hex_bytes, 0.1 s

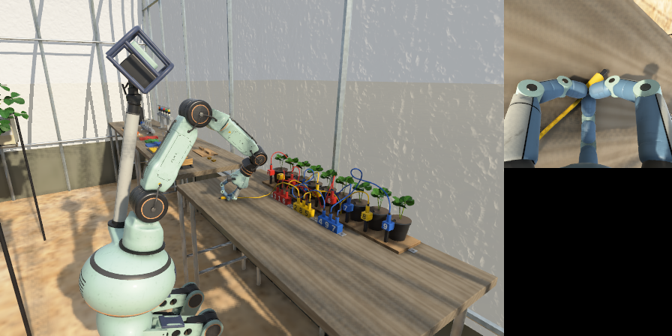R -121 549 1308, -57 82 7, -31 -29 91, 5, tips 0 -10 133, 9 5 131, -9 6 133. Base. Camera 561, 0 30 96, 100 1 0

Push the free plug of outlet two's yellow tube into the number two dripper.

8278177C9800800800FFF80080E8017F17F27EF80C7FD7EE800800800
